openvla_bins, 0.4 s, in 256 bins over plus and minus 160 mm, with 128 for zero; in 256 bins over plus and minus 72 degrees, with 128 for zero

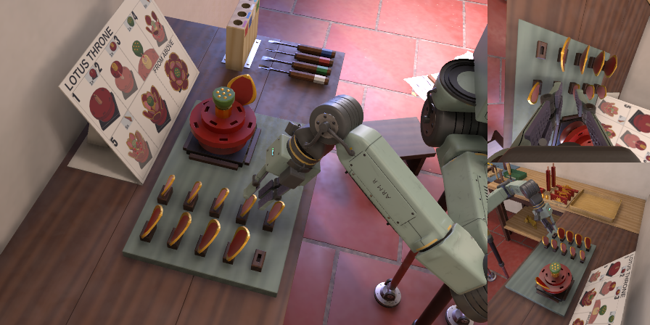R 27 61 1011, -50 53 68, -86 -35 -36, 22. Base. Camera 971, 5 -64 -76

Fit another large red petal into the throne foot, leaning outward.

125 178 111 127 139 143 47 128 128 128
